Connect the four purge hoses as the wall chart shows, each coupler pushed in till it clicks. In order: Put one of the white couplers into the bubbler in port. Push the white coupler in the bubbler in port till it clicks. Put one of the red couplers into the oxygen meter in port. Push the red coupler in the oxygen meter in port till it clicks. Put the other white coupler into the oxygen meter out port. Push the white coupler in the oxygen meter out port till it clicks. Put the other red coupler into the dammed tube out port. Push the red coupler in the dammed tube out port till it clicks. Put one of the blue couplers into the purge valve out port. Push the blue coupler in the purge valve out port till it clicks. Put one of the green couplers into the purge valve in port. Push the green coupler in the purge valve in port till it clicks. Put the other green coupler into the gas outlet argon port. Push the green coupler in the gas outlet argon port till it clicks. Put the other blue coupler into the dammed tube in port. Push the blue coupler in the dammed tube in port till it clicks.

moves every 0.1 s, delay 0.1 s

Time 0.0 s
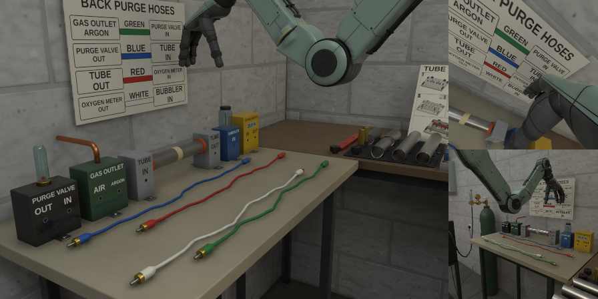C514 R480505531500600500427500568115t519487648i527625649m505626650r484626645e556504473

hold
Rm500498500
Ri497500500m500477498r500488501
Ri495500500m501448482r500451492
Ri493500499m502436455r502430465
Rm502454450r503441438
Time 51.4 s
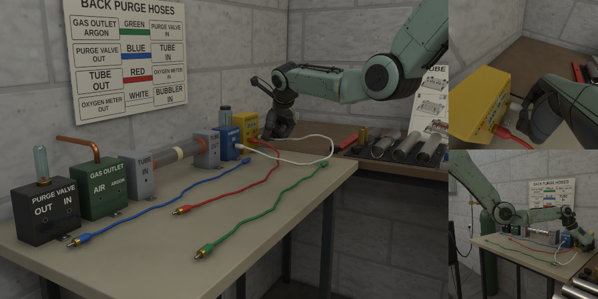C514 R531573576460591507555518582000t522546628i525565630m508553576r487551568e586512472

R489498506m500501500
R488499505
R487500504
R487499505
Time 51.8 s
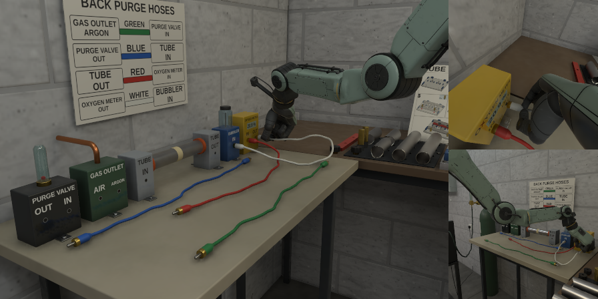C514 R531573576459591507555518581000t522547628i525564630m508554576r487551568e586512472

R491498505
R492496505
hold
hold
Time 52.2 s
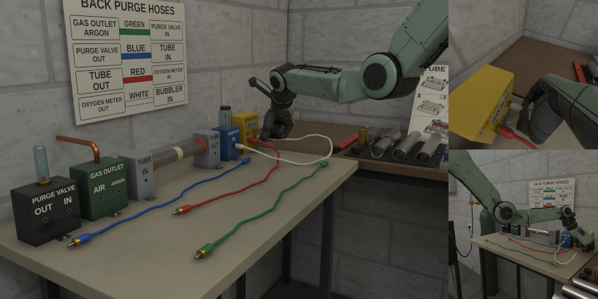C514 R530574576460591507555518582000t522547628i525564630m508554576r487551568e585512472

R493497504t503517490i503484490m500500501r500500501
R495496503t501506496i501495496m500501504r500498505
R497497502t501494500i499508500m500497508r500500508
R499496500t500489501i498512500m500499509r500498510
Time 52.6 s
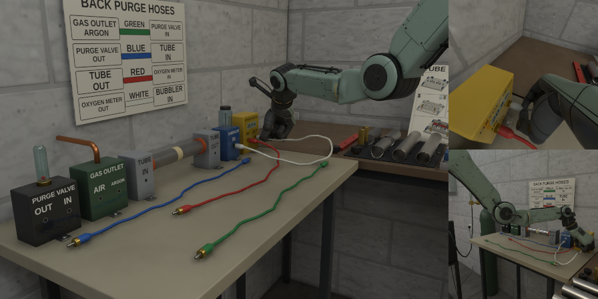C514 R530573576459591507555518582000t521545628i525567630m508554580r487550572e586512472

R501494499t501489502i498512501m500499509r500498508
R503492497t500493501i499507501m500500506r500498504
R501488491500498499500t500498500i500501500m500500503
R498485483501495499500t500501500i500499500m500500501
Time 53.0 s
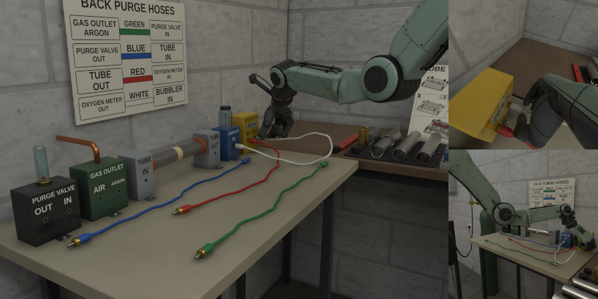C514 R530570575460591507554517582011t522535629i523578631m508552589r487548580e586513471

R491487472501491499500t500501500
R484489462501488499500
R480491456501485500500
R479492454501484500500
